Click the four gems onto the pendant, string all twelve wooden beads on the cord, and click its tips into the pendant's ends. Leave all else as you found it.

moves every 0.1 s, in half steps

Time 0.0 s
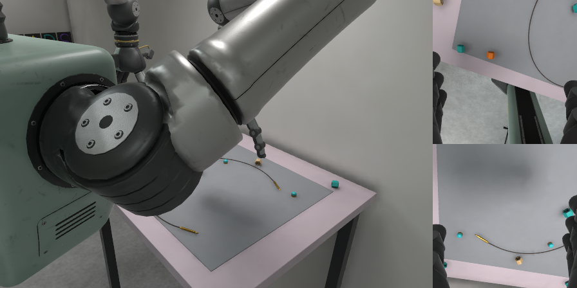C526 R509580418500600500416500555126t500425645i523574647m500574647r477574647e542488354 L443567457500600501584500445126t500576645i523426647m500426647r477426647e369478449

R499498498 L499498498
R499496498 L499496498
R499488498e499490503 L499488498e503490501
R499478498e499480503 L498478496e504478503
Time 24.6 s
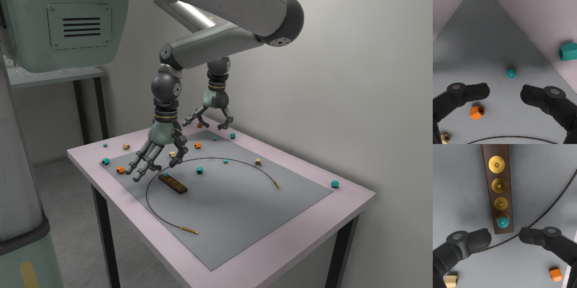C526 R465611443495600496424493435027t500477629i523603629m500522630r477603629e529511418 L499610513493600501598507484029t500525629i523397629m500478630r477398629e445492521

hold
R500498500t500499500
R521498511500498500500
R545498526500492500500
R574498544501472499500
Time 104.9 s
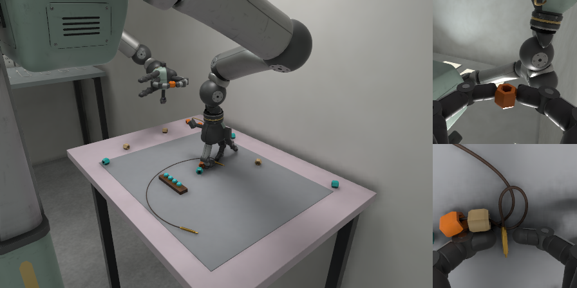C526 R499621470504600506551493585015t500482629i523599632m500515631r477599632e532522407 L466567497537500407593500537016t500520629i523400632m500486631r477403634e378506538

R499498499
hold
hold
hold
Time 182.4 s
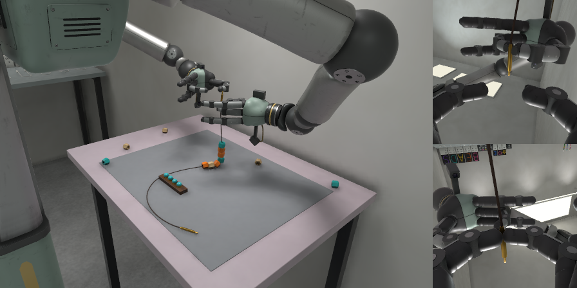C526 R503570464413500550450500413000t500488629i523577645m500506631r477579644e547516362 L498565477537505407593504537033t500526629i523401633m500476631r477399631e398516535

R487498506 L432538586526496541500i500496496e473426527
R487498509 L429544574535494554500
R487498509 L431546573542488565500
R490498507 L433546569546482566500
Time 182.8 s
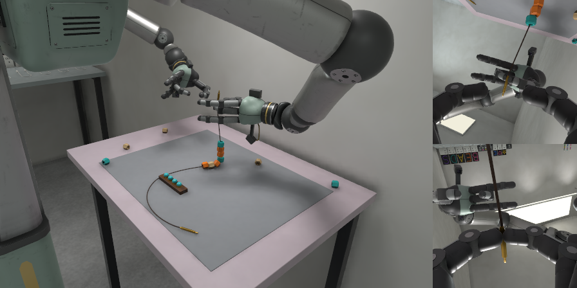C526 R500570466413500550450500413000t500488629i523577645m500506631r477578645e546516364 L483575495534540415584528547033t500526629i523402633m500476631r477398629e391500540

R491498505 L434546567549476566500
R494498503 L436546566552472564500i500496496
L436548566555466561500
L434548567555462555500
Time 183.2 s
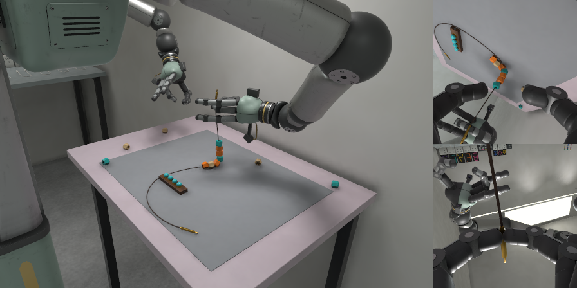C526 R499570467413500550450500413000t500488629i523577645m500506631r477578645e546517364 L468586511521580444553538575033t500526629i523402633m500476631r477398629e386490542

L433550569554460548500e511482503
L437556565550464541500i500496496e523492501
L448562552545468532500e533506500
L463566536536476522500
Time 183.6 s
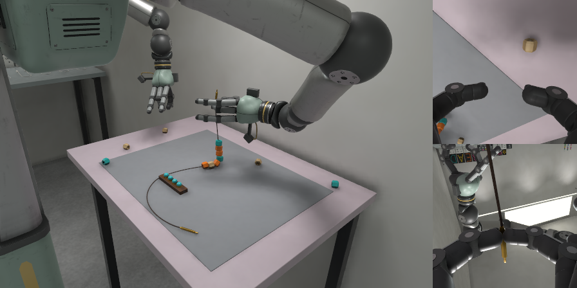C526 R499569467413500550450500413000t500488629i523577645m500506631r477578645e546517364 L454599526504598481520518596033t500526629i523402633m500476631r477398629e389488542

R499500499 L481562517521486511500i500494494
L493548504511494506500
L499524499i500496496
Li500496496
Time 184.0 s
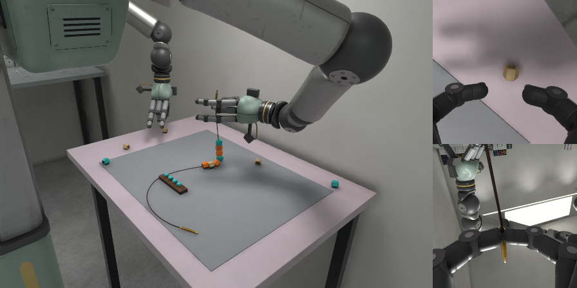C526 R499570467413500550450500413000t500488629i523577645m500506631r477578645e546517364 L452609529498600491512509599033t500526629i523401632m500476631r477398629e393492541

hold
Li500496496
L499498499
L499502499t500498500m500502500
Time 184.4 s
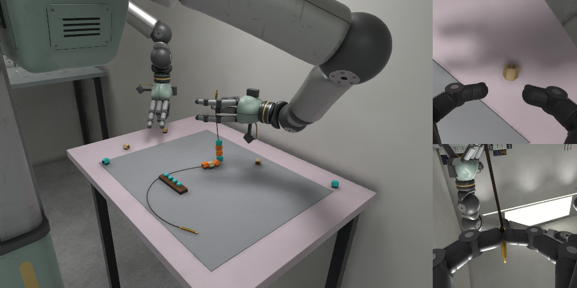C526 R499570467413500550450500413000t500488629i523577645m500506631r477578645e546517364 L452609529499600491513509599033t500526629i523402633m500476631r477398629e393492541

L500534500500504500500t500495500m500505500
L501568501500510500500m500505500
L501566501500510500500t500496500m500505500
L501540499t500497500m500505500
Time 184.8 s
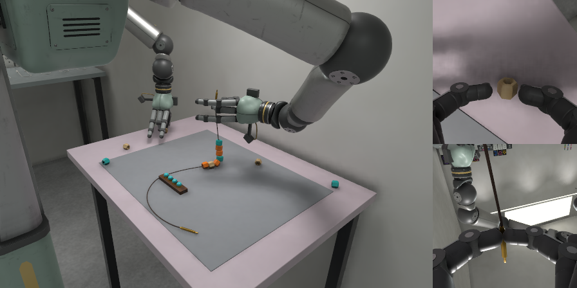C526 R499570467413500550450500413000t500488629i523577645m500506631r477578645e546517364 L452620530498600491518509598024t500522629i523402633m500481631r477398629e398498540

L500514497t500497500
Lt500497500
Lt500501500m500502499
Lt500500499i500497498m500505497r500503502
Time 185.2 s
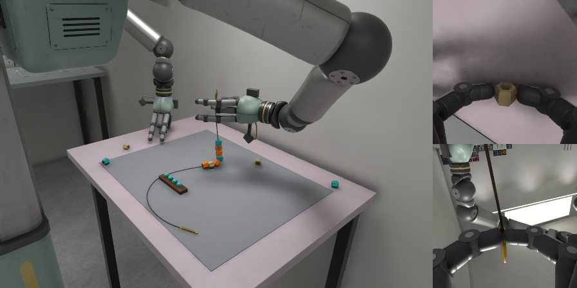C526 R499570467413500550450500413000t500488629i523577645m500506631r477578645e546517364 L453622530498600492518509598019t500520629i523402633m500483631r477398629e398499540

L497502497t500498498i500501501m500508495r500506505
Li500505503m500508496r500506505
Lt500496499i500507506m500508497r500506505
L497498497i500506505m500507498r500506505
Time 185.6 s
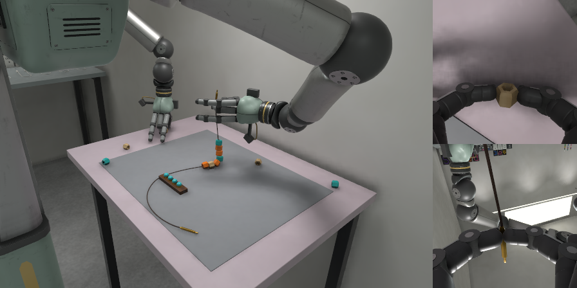C526 R499570467413500550450500413000t500488629i523577645m500506631r477578645e546517364 L453622530498600492518509598017t500520627i523406636m500486629r477404635e398500540

L497486497i500507504r500507505
L499468496499500499500i500505503r500507504
L511434485495502497500t500495499i500502501m500507498r500505503e490464507
L523406471489508494500r500506503e488450508
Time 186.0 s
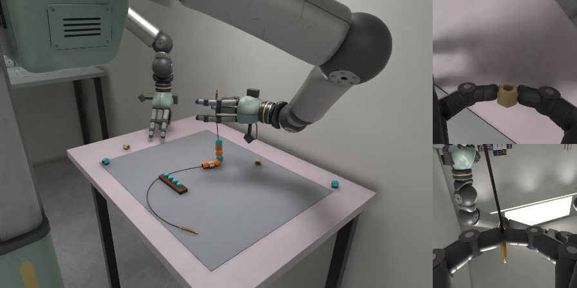C526 R499570467413500550450500413000t500488629i523577645m500506631r477578645e546517364 L453615528499599490519510598015t500519628i523416643m500487630r477412640e396495541

L536404454477518486500t500494498r500507504
L547414439463526477500t500496499m500506498
L556422434453532469500t500497499m500505498r500505502
L556426434450536462500t500498499i500494496m500504498r500501500
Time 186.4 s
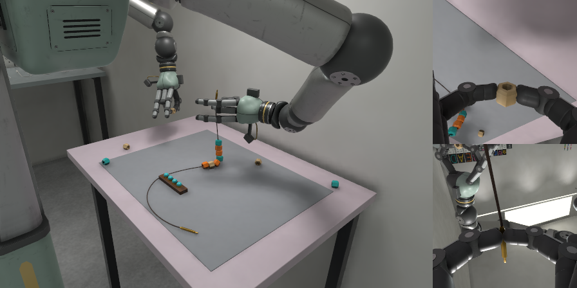C526 R499570467413500550450500413000t500488629i523577645m500506631r477578645e546517364 L464596516511593465539528588014t500519628i523416643m500487631r477419644e391489542

L556428434446536452500t500499499i500492495m500503498r500496498
L556428434445536445500t500499500i500491494r500492496e496516498
L556428434447532441500i500491493m500502499r500491495
L556430431448528436500t500499500i500493495r500492495
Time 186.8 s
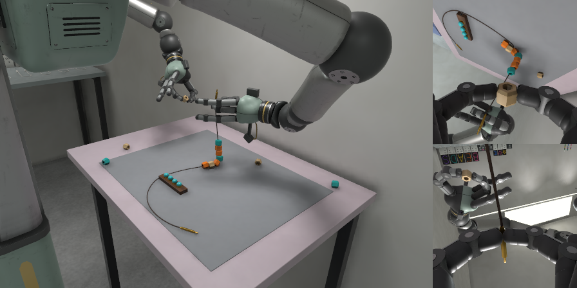C526 R499569467413500550450500413000t500488629i523577645m500506631r477578645e546517364 L476579501527564428572536559016t500519629i523409638m500486631r477413641e389492541

L556432428451522434500i500494495r500493495
L559430428454516437500i500494495r500494496
L556432428459510443500i500495496r500495497
L555436424463504447500r500496497
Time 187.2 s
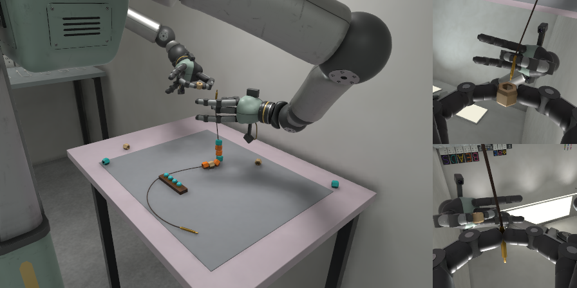C526 R499570467413500550450500413000t500488629i523577645m500506631r477578645e546517364 L489563485535521409591514539016t500520629i523405636m500486631r477405635e392504539

L553450418472500460500i500495496
L547466415483500475500m500501499r500497498
L538482426492500488500
L526494439i500498499m500502499
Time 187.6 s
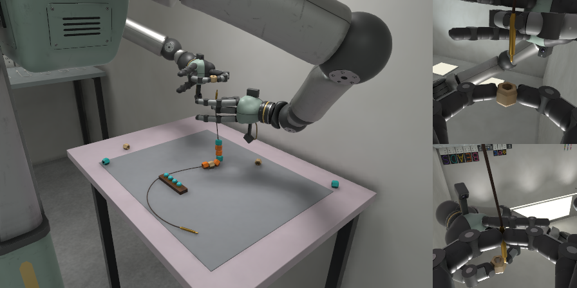C526 R499570467413500550450500413000t500488629i523577645m500506631r477578645e546517364 L500555468537501407593500537016t500520629i523401632m500486631r477404635e398515536

L513498464t500498499m500504499
L502500487500498500500t500497498i500501501m500505498r500499499
Li500503502r500502501
Lt500497499i500503503m500504498
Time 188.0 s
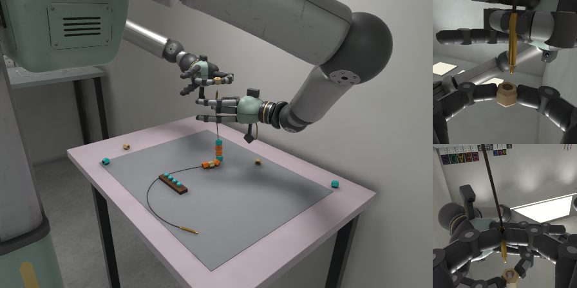C526 R499570467413500550450500413000t500488629i523577645m500506631r477578645e546517364 L502555464537500407593500537015t500519628i523402633m500486631r477404635e399517535

Lt500498500m500503499
L500510503505500509500i500503502r500497497
L501522507509500519500t500499500i500501501m500502499r500495496
L500528506506500516500r500494495
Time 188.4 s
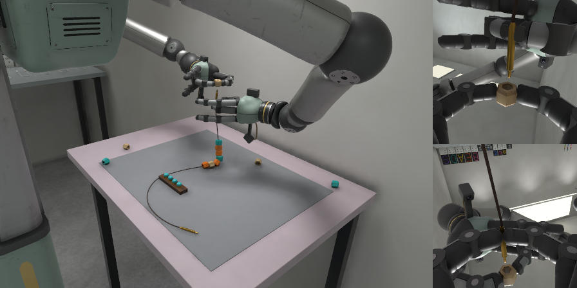C526 R499570467413500550450500413000t500488629i523577645m500506631r477578645e546517364 L502558465537506407593505538015t500519629i523405636m500486631r477408638e400515535

L497528500i500499499r500493495
L496524498501500501500i500497497
L496516498i500496497r500494495
L497510500
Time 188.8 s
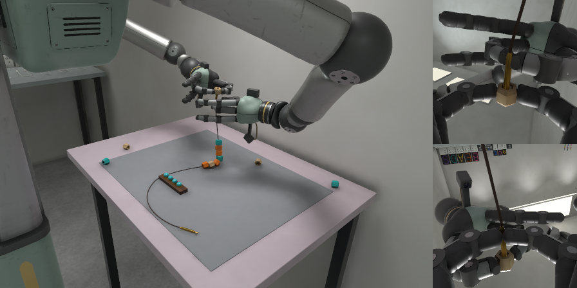C526 R499570467413500550450500413000t500488629i523577645m500506631r477578645e546517364 L502563465537508407592508538016t500519629i523405636m500486631r477404635e401516534

hold
Li500496497r500496497
hold
Lm500502499r500497498
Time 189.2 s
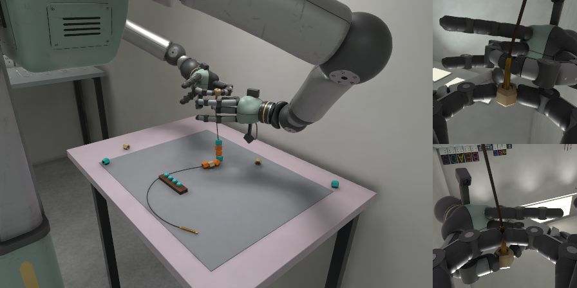C526 R499570467413500550450500413000t500488629i523577645m500506631r477578645e546517364 L502564465537508407592508538016t500519629i523401632m500486631r477401633e401517534

L496500498t500499500i500501500m500501500r500501501
Lt500501500i500502501m500499500r500503503
Li500501501
L499500499t500501500i500503503m500499500
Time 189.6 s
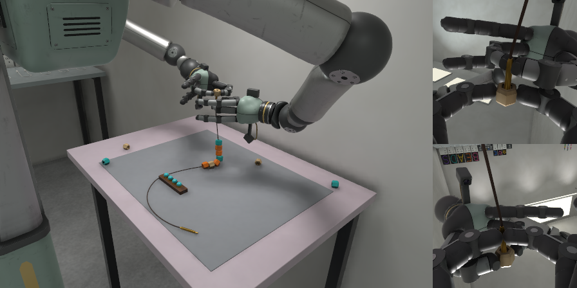C526 R499570467413500550450500413000t500488629i523577645m500506631r477578645e546517364 L501564465537508407592508538018t500520629i523402633m500485632r477403634e401517534

Lt500502500i500502502m500499500
Lt500503500i500500501m500497500
Lt500504500i500499499m500496500
Lt500502500i500496497m500496499r500497497
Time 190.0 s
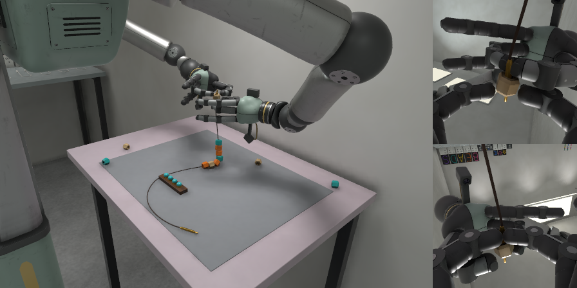C526 R499570467413500550450500413000t500488629i523577645m500506631r477578645e546517364 L502564465537508407592508538023t500522629i523403634m500482632r477404635e401517534

Lt500499500i500495496r500495496
Lt500499500r500495496
Lt500497500i500498498m500502500r500496496
L497494503t500494500m500505500
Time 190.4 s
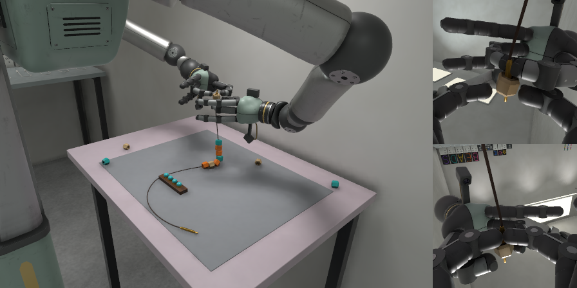C526 R499570467413500550450500413000t500488629i523577645m500506631r477578645e546517364 L502564465537508407592508538024t500522629i523399631m500480631r477398630e401517534

L495488507501500499500m500505500r500499499
L494490505i500498498m500505500
Lt500497500m500505500
Lt500497500m500505500
